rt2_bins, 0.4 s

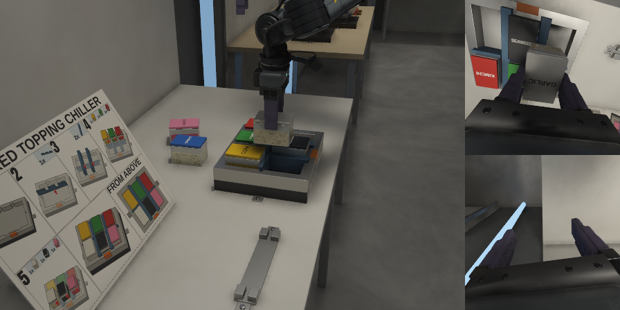R 255 -194 296, 0 0 -100, 0 100 0, 94. L 107 458 166, 0 0 -100, 15 99 0, 56. Base. Camera 58 1447 594, 13 -87 -47, -99 -14 -2

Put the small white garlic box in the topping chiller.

0 128 128 128 128 128 128 0 108 153 117 129 128 125 131 128 128 128
